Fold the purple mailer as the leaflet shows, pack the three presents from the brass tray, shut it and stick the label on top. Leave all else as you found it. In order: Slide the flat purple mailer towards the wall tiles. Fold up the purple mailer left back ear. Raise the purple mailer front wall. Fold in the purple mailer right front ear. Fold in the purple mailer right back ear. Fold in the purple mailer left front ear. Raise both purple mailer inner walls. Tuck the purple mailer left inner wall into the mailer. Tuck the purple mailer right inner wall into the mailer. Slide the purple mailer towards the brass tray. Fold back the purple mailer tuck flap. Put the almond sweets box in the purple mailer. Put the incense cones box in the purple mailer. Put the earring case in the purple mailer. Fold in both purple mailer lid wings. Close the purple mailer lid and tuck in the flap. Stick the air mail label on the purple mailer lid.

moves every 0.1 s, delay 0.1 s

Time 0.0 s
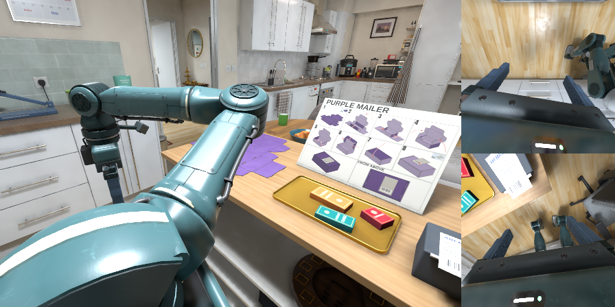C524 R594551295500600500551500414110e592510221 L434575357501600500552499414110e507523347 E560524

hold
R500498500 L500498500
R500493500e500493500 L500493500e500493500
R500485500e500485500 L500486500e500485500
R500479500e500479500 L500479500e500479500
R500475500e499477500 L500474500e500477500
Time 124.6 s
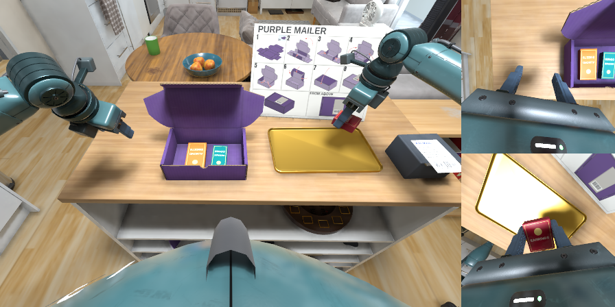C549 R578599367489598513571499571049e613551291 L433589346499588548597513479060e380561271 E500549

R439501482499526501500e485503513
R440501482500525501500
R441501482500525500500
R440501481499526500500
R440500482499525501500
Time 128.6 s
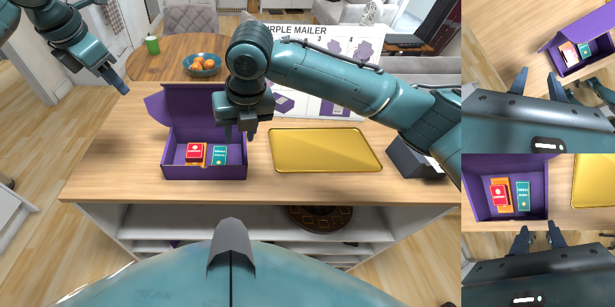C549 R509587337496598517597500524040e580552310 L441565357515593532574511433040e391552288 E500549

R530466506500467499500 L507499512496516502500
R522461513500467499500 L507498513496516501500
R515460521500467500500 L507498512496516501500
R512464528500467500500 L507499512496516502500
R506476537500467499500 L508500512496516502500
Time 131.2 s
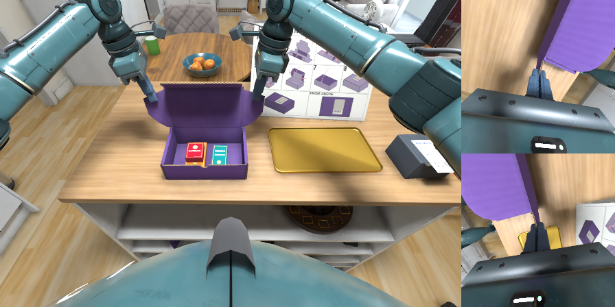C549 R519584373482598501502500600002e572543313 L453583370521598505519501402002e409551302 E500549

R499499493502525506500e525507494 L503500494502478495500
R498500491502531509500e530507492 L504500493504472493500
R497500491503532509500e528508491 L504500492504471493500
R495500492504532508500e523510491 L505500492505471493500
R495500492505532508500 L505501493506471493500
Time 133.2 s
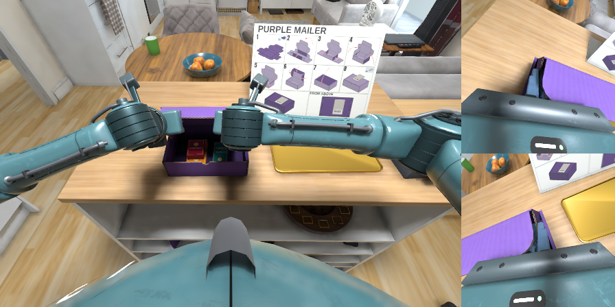C549 R510591353506560579599508487002e581561307 L462590352493560579599492514002e396573284 E500549

R501516489519498498500 L500518488519502503500
R501517490519497497500 L500519489519503503500
R501519490519497497500 L499521489518504504500
R501522492519497496500e493516495 L499524491518504505500e496511481
R501523493518497496500e491515495 L499526492517504504500e500511485
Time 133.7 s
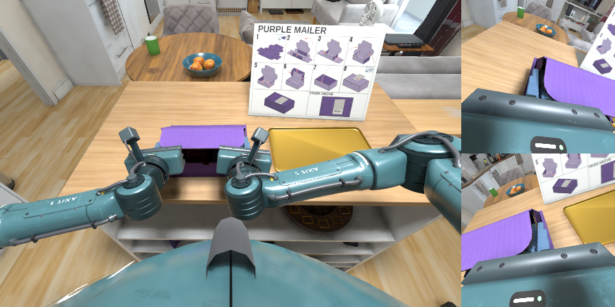C549 R510600348503529596600508495002e581569304 L462598346495529596599492507002e392581272 E500549

R500516496512498497500e493510497 L500518495511503503500
hold
hold
hold
L500500500500500500500
hold
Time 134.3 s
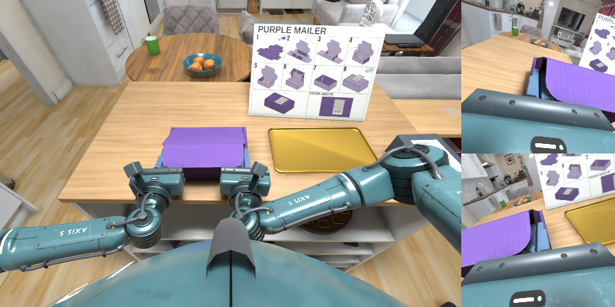C549 R511607346501510599600505499002e579573303 L461605345497510599600495503002e392584268 E500549

hold
hold
L500500500
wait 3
R499501500498500500516 L500500500500500500516
hold
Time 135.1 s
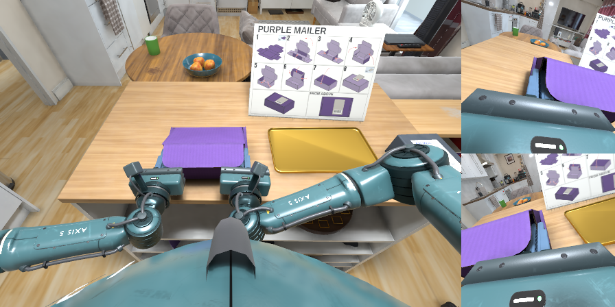C549 R511607346501511599600505499003e579573303 L461605344497510599600495503002e392584268 E500549

R500500500
hold
R501499498 L500500498
R500498488 L500500488498500500500
R502497481498500499500 L498500480495500501500
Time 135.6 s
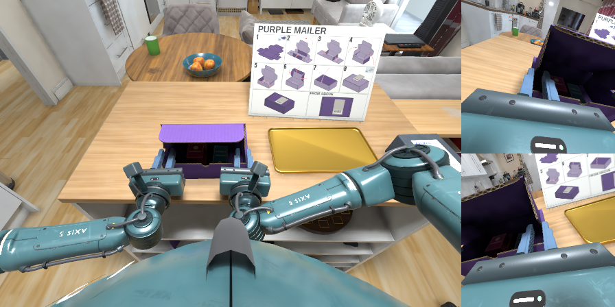C549 R511607345501512599600505498018e579573303 L461605344497511599600495503018e392584268 E500549

R512495486488499498500e517490499 L487497485487501502500
R522494497478498497500e533476500 L477493497478501503500
R525492505474497498500e540469498 L474488506474502502500
R522492508473497500500e538469495 L478485509473502500500
R517490511474497502500 L482481511474502498500
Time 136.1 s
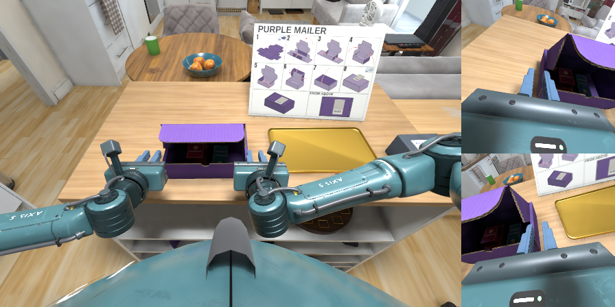C549 R519604341499542591600501501018e590566302 L453601340500542591600499501018e383573265 E500549

R514490514475497503500 L485479513474502496500
R514489515474497503500 L486477515473502495500
R513489516474497504482 L488474515474503495540
R507495519480494506500 L496473512482510500540
R501503523487491508500e509491495 L505474509491519505540
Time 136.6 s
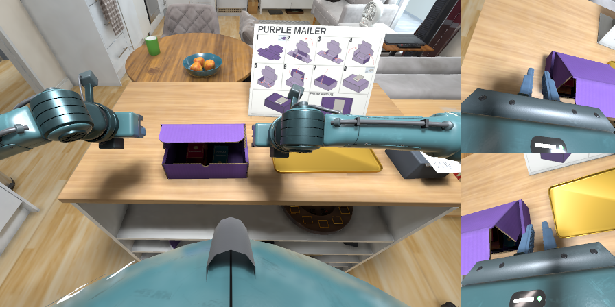C549 R526598349491577563600508505013e604552299 L445589347508577564600493496023e378556270 E500549

R499507526491490509500 L509475509496524507540
R499507527492490510500 L510475509497525508533
R499508526492490510500 L513476508498525508500e508487516
R498507526492490509500 L516478507498524508500
R498506526493490509500 L521482505498524508500
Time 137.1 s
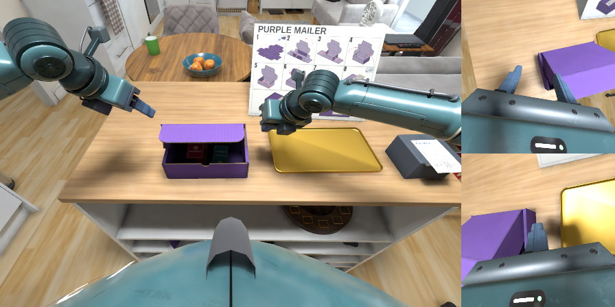C549 R526602363468583545595526519000e606550297 L451575352521583552589505455068e381549277 E500549

R498506526493489510500 L525488502498525509500
R497508525492489509500 L528494500499525509500
R494508525492490509500 L529498498498525508500
R487509521493490509500 L529500497498524508500
R482512517493490509500 L529501497498524508500
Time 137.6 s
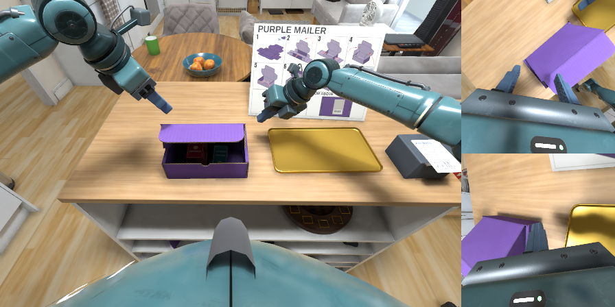C549 R523605376447581525584545530000e598555302 L464571352528588537559515420069e389546288 E500549

R478513511493489509500 L530501497498524508500
R475513506493490509500 L529501497498524508500
R471514502496493506500 L529501496498525508500
R468515501498497503500 L529501497499524508500e527492518
R467513499 L533507497499518506500e528494517
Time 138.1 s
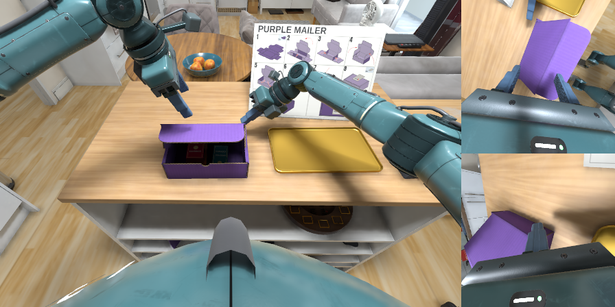C549 R510612380433574506571560538000e578562308 L480571350528594521516518403069e402544299 E500549

R468510497 L535513497499511504500
R479507497 L524511498500505502500
R492502499 L509504499
hold
L500500500
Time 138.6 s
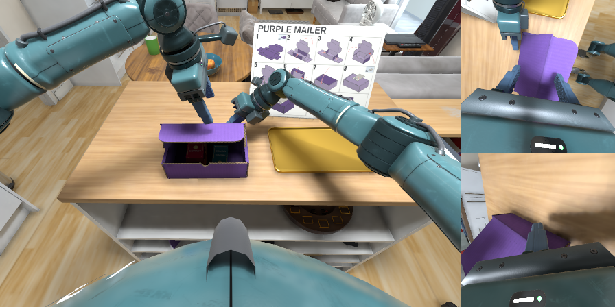C549 R499616379433574506570560537000e568564309 L491575349525595517501518402069e413543306 E500549

hold
hold
R501500496e507497500 L500509497
R502500492 L501518494
R501500493 L501522493
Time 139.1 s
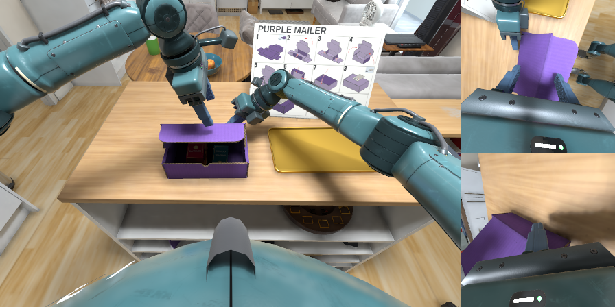C549 R500616378433574506571560537000e569563309 L492578349525595517501518402069e413544305 E500549

L500521496
L500522501501500500500
L500522504502500500492
L500518504503500500500
L500513503504500500484
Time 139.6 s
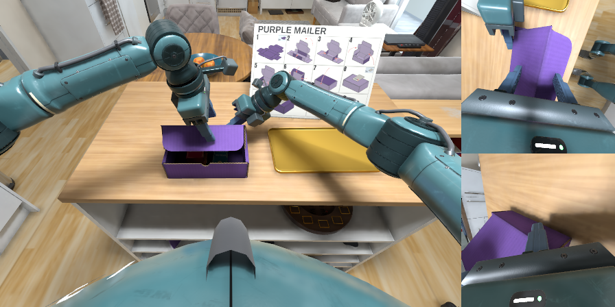C549 R500616377433574506571560537000e572564309 L492588348526595519501519402062e411550304 E500549

L500510501505500500500
L499508500505500500485
L499509501508500500500
L499512504512500500500
L499516501515500501500
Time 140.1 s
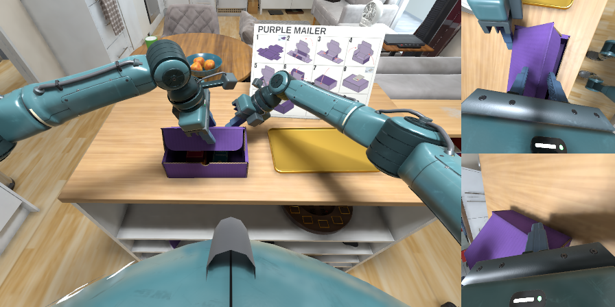C549 R500616377433574506570560537000e572563309 L492593348526592529501529404039e409553302 E500549

L499518497516500501503
L500520494516500500500
L500520492514500500514
L500517490507500500500
L500515488499500500517
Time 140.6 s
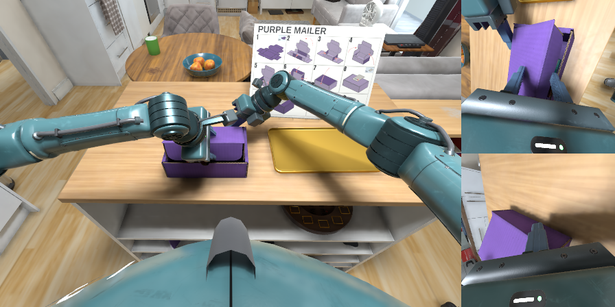C549 R500616377433574506571560537000e572563309 L492602345525582551501553415056e405559298 E500549

L500515487493500500500
L500516487490500500509
L500518489487500500500
L500519491486500500500
L500514494490500500500
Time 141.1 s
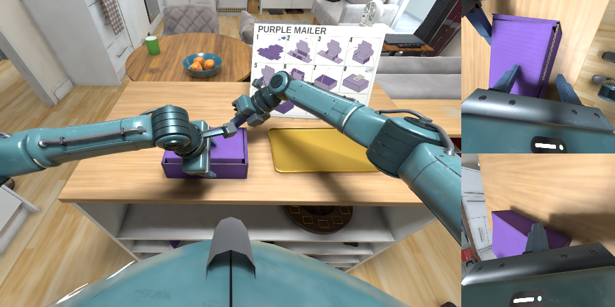C549 R500616377433574506571560537000e572564309 L492610339526588539501540408075e405562297 E500549

L500509497
hold
hold
hold
R514479504 L500490499e500491503
R527459507501499499500 L500478499
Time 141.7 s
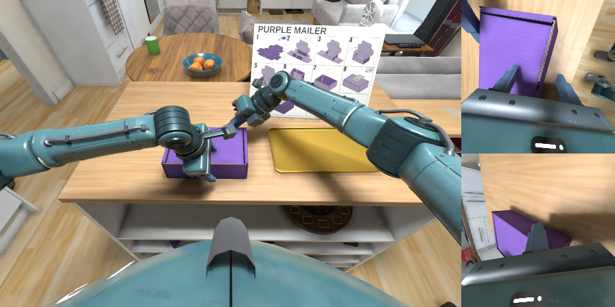C549 R500616377433574506571560537000e572564309 L492612338526590535501536407075e405563297 E500549

R533455505508495494500 L499468502
R529468500516490489530 L498469502499499499500
R527477496521487486500 L494474505498496497500
R527483492523486485500 L490480506496493495460
R527488487523485484500 L487486508495490493460
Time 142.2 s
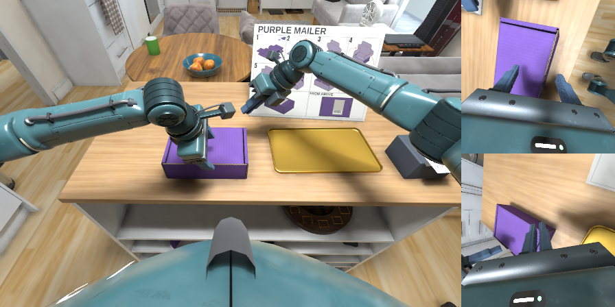C549 R514599378442580514572542556011e587553308 L491599339527591533503533406075e404557298 E500549

R527493483523485483500 L486490509494488491460
R526498481523485484500e536486481 L485494510494488491460
R525500479524485484500e534489479 L484496511494488491460
R524501479524485484500 L484497511494488491460
R523500479523485484500 L483497511494488491467
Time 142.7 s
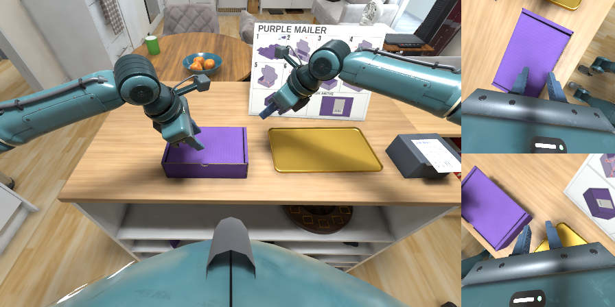C549 R528595370460584538558491581030e605546299 L483594344534589529526521406033e398556294 E500549

R523501478523485484500 L484498510495488492500
R523500479523486484500 L484498510495488492500
R523500479524486484500 L484497510494488491500
R522500479524485484500 L484497511494488491500
R522500479523485484500 L484497511494488491500
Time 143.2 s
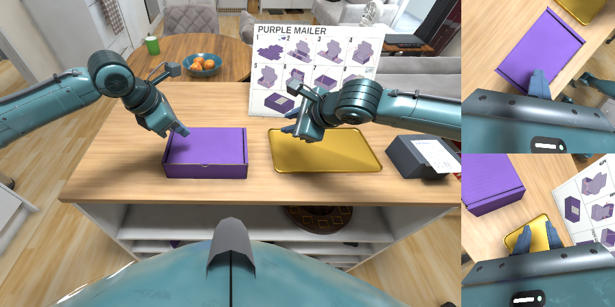C549 R541595359470572563525443578030e620547285 L474592349542586528549505413000e392557288 E500549

R521501479523486484500 L484497511494488492500
R517507483524486484500 L484497511494488492500
R512514488523486485500 L485497510495489492500
R507511494514491490500 L490499507497492495500
R502504498 L496499503499497498500
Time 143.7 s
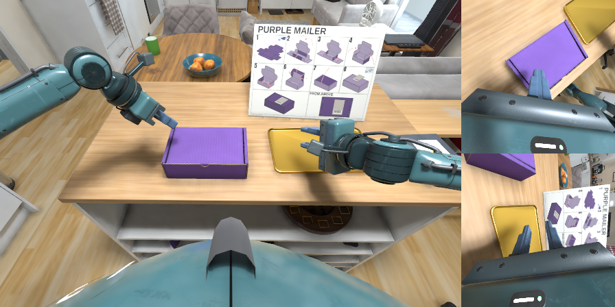C549 R550598349468550581487413548030e630551268 L466591355549583529566487426000e388558284 E500549

hold
R500500501500500500500 L500500500
hold
hold
B500498499
B499494499
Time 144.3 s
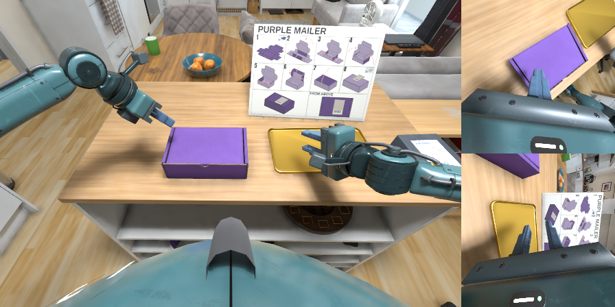C549 R551599348467547582482412544030e630551267 L465591355549582529567485427000e388558284 E500549

B498490498
B497486497
B496482495
B495478495
B495475494
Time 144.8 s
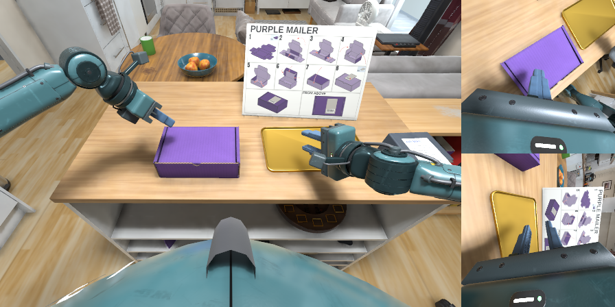C549 R551599348467547582482412544030e632551266 L465591355549582529567485427000e389558284 E500549

B494472494
B493469493
B493466492
B493464491
B492463491
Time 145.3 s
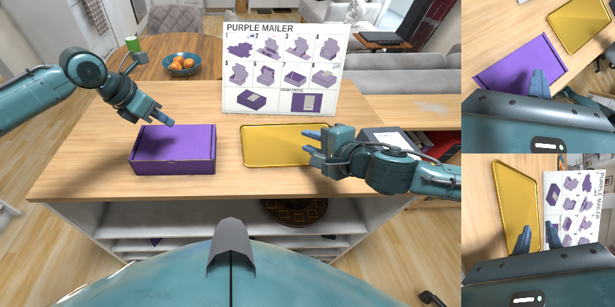C549 R551599348467547582482412544030e630551267 L465591356549582529567485427000e388558284 E500549

B492462491
B492461491
B492460491
B491461491
B491461491
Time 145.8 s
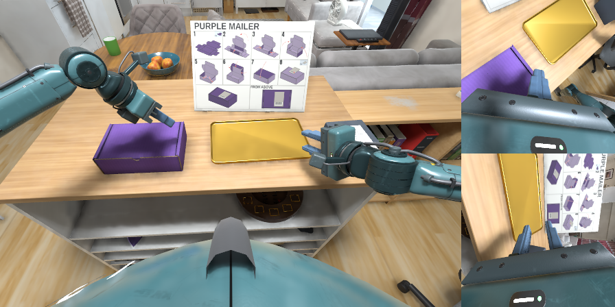C549 R551599348467547582482412544030e630551267 L465591355549582529567485427000e388558284 E500549

B492462491
B493464492
B493466492
B493469493
B494471493
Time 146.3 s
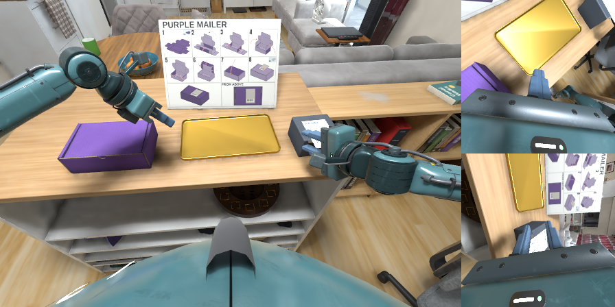C549 R551599348467547582482412544030e630551267 L465591355549582529567485427000e388558284 E500549

B495474494
B495477495
B496481496
B497485496
B498489497
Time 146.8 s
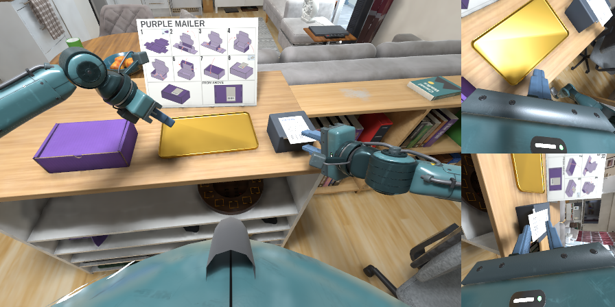C549 R551599348467547582482412544030e630551267 L465591355549582529567485427000e388558284 E500549

B498493498
hold
hold
hold
hold
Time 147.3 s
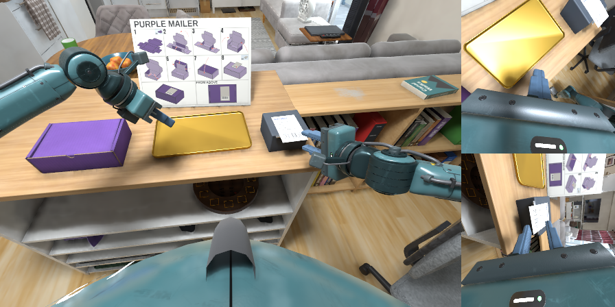C549 R551599348467547582482412544030e630551267 L465591356549582529567485427000e388558284 E500549

hold
R500508503506500502500
R499517506511500504500
R499522507513500506500
R498519508513500506500
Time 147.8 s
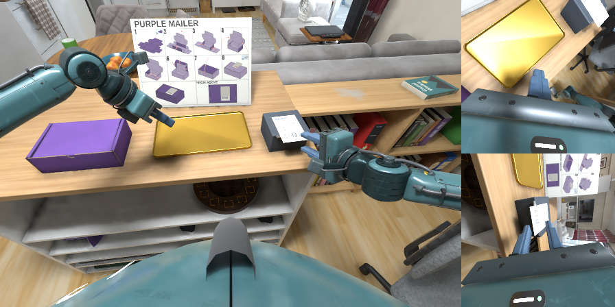C549 R551602350466540585485408537030e630555266 L465591355549582529567485427000e388558284 E500549

R497515512514501505500
R497509516513501505500
R497504516508500503500
R498500515
R497499514501500500500
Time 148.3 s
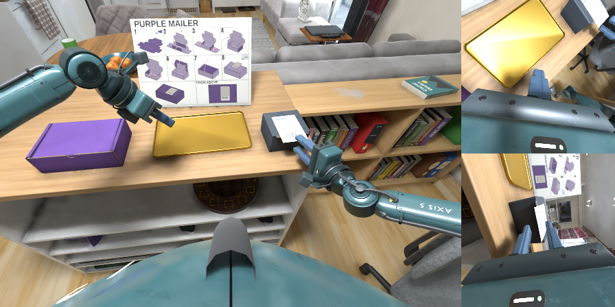C549 R549609356464518591493402517030e625568267 L465591355549582529567485427000e388558284 E500549

R498499513
R499500508
R500500503
hold
R500500500500500500470
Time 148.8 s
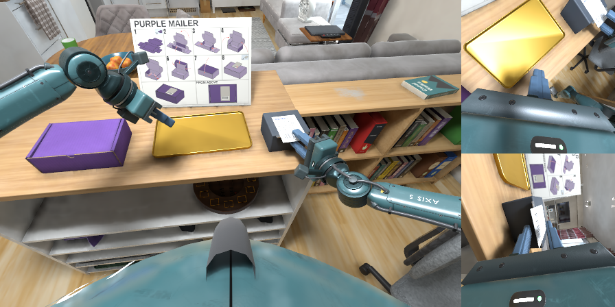C549 R548609361464517592494401516030e623570269 L465591355549582529567485427000e388558284 E500549

hold
hold
hold
hold
hold
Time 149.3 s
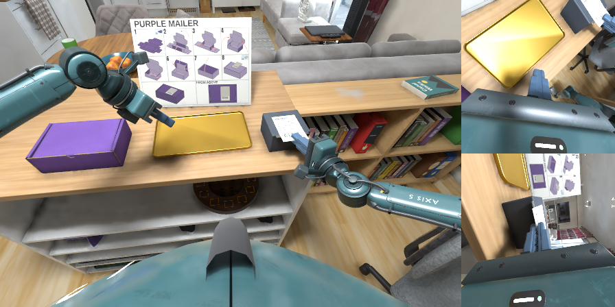C549 R548609361464517592494401516002e623570270 L465591355549582529567485427000e388558284 E500549

hold
hold
R500497500
R500491500
R500486501
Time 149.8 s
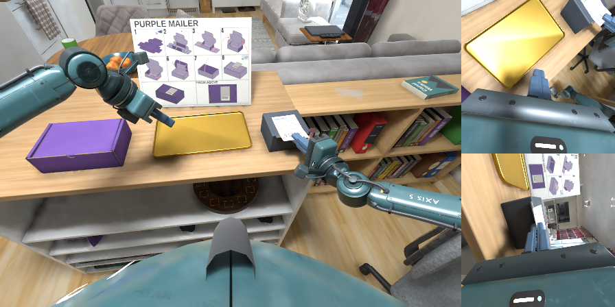C549 R548608361464517592494401516000e623569269 L465591355549582529567485427000e388558284 E500549

R500486501e503489503
R500486501
R498484501
R489476498
R477469495500501500500
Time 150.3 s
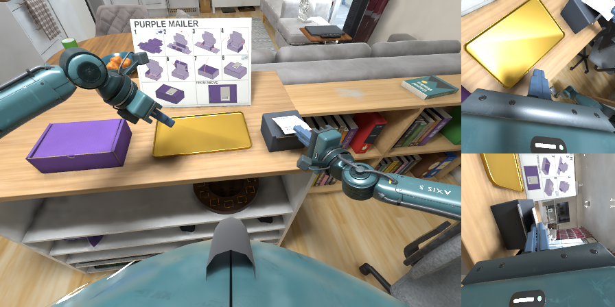C549 R548601362464517592494402516000e625565270 L465591355549582529567485427000e388558284 E500549

R461477493500503500500
R450491493500504500500
R445500493500505500500e461523537
R445502493500506500500e454524537
R445501493500506500500e449524533
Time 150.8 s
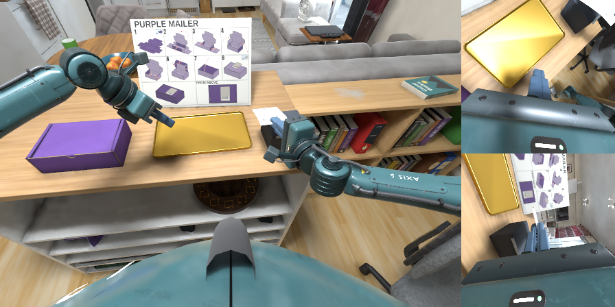C549 R527592359469517593495402516000e614569283 L465591355549582529567485427000e388558284 E500549

R444501493500506500500e444524528
R445502493500506500500e440522523
R445503492500506500500e439520518
R447506493500505500500e440517512
R453509494500504500500e446514506
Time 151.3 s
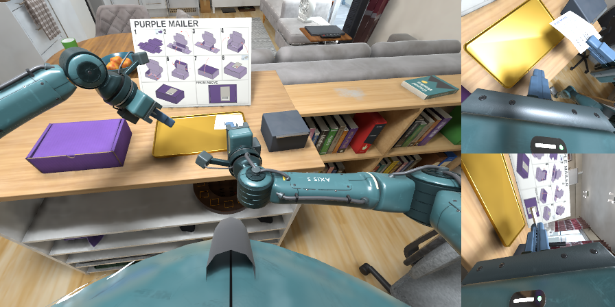C549 R498593355479517596496401517000e584581297 L465591355549582529567485427000e388558284 E500549

R471507496
R490502498500501500500
hold
hold
R500500500
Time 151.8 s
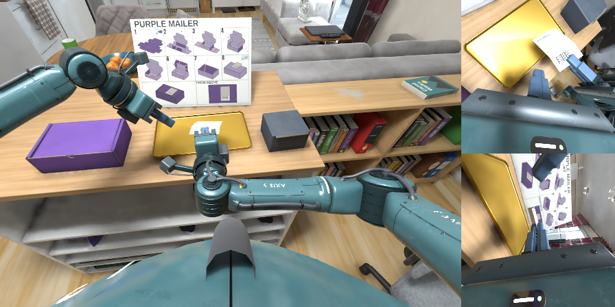C549 R485595353484517597497401517000e569585298 L465591355549582529567485427000e388558284 E500549

B500503501
R500500500 B501507502
B502511504
B503516506
B503520508
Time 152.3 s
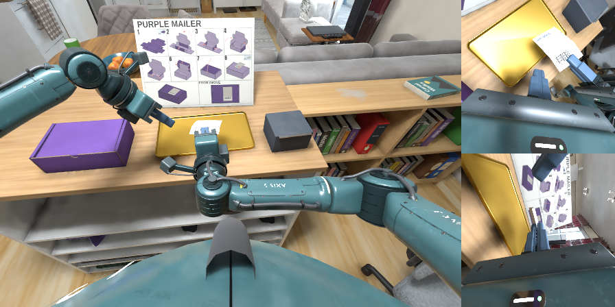C549 R485595353483517597497401517000e569585298 L465591355549582529567485427000e388558284 E500549

B503524509
B504528510
B505531511
B505533513
B505535514
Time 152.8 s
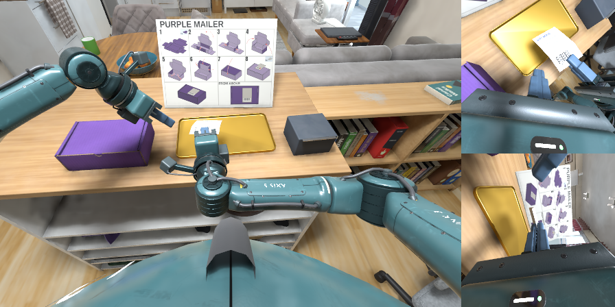C549 R485595353483517597497401517000e569585298 L465591355549582529567485427000e388558284 E500549

B505537514
B506539514
B506539514
B506539515
B505538514
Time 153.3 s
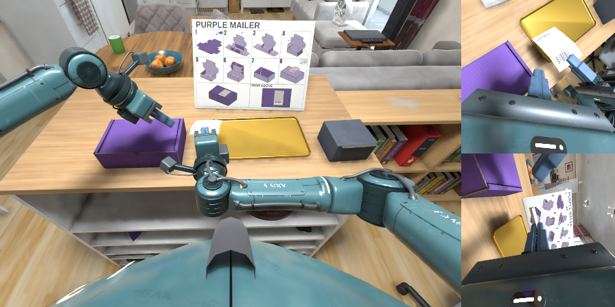C549 R485595353483517597497401517000e569585298 L465591355549582529567485427000e388558284 E500549

B505537514
B505534513
B505532512
B504529511
B504526510
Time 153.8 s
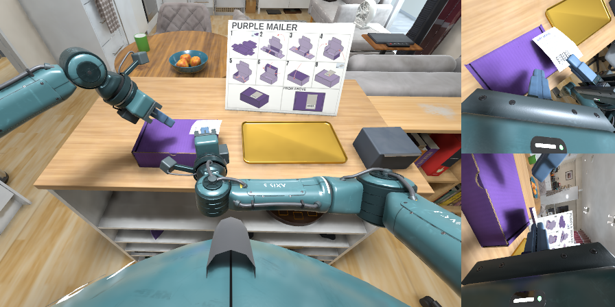C549 R485595353483517597497401517000e569585298 L465591355549582529567485427000e388558284 E500549

B504523508
B503518507
B502514505
B501509504
hold
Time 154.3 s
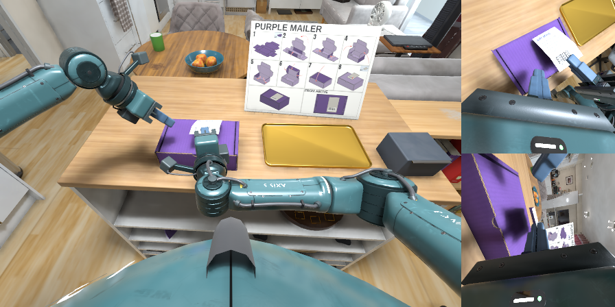C549 R486595353483517597497401517000e570585298 L465591355549582529567485427000e388558284 E500549

hold
hold
hold
hold
hold
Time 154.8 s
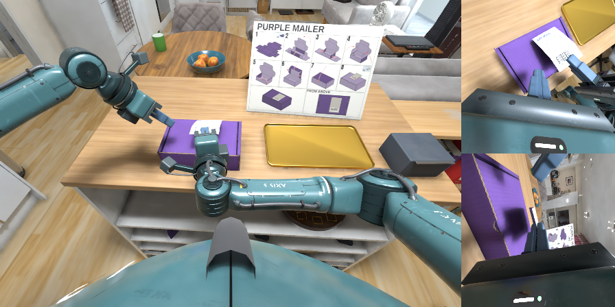C549 R485595353483517597497401517000e569585298 L465591355549582529567485427000e388558284 E500549

hold
R501508502500502500500 L511503509500501500500
R502516503500503500500 L522507517
R502521503 L528509522500502500500
R501521501 L527509522
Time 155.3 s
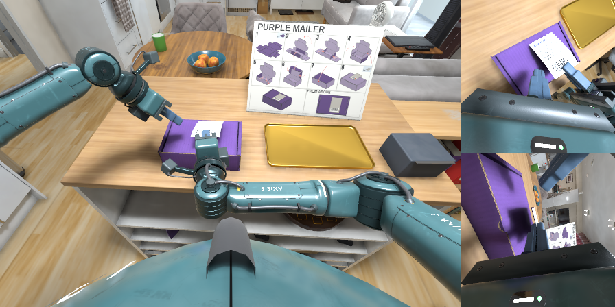C549 R486600354486517598497401517000e568586297 L471593360550582528566485427000e392559288 E500549

R500521500 L527508521500501500500
R500520499 L527508521500501500500
R501512500 L526509521501502500500
R500504500 L524513519501502500500
R500500500499500500500 L518520514
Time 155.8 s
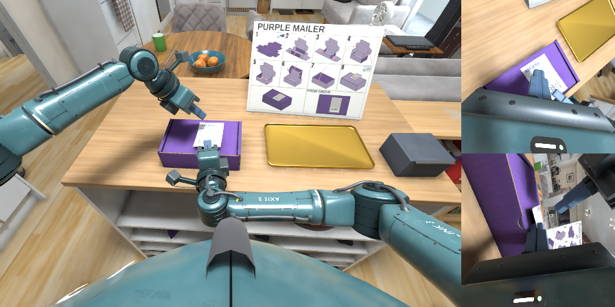C549 R486608354486517598497401517000e568589294 L485597371551582527564485424000e407562298 E500549

L512526509500501500500
R500500500 L505522504
L501514501
L499509500
R500500500500500500515 L500508500
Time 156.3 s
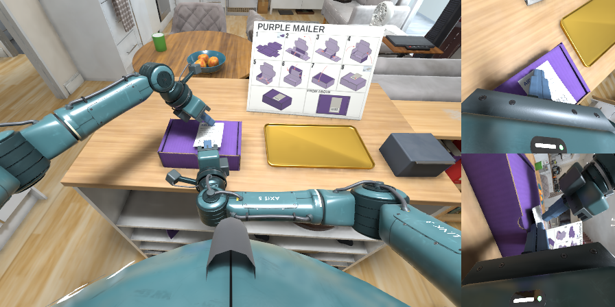C549 R486608354486518597497402517000e568589294 L489607375551582526563485424000e415566301 E500549

L500507500
hold
hold
R500505497
R500504488
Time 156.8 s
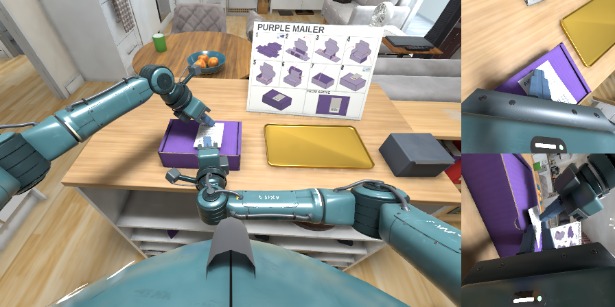C549 R486607355486517598498401517013e568589295 L489607375552581527563485424000e415566301 E500549

R500503476e502504496
R500502470499499500500e503505495
R499501473500499500486e502506495
R499510483
R500519494
